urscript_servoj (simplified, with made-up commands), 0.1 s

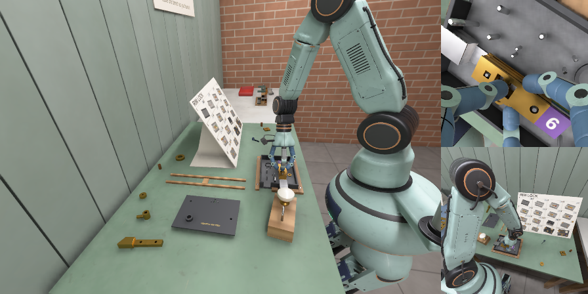R joints 36 19 138 35 35 21, 233 -106 34, -3 33 -94, 1 -94 -33, 23, tips 0 -16 144, 19 7 146, -21 8 146. Torso joints 274. Base. Camera 317 599 524, 21 -85 -49, -98 -21 -6
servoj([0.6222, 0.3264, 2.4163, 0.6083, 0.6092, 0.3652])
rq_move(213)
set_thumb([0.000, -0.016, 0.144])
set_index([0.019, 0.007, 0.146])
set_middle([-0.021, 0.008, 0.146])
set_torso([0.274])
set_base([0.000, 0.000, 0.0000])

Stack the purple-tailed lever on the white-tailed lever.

servoj([0.6218, 0.3277, 2.4163, 0.6106, 0.6080, 0.3632])
rq_move(200)
set_thumb([0.000, -0.025, 0.147])
set_index([0.021, 0.012, 0.146])
set_middle([-0.022, 0.012, 0.146])
set_base([0.000, 0.000, -0.0003])
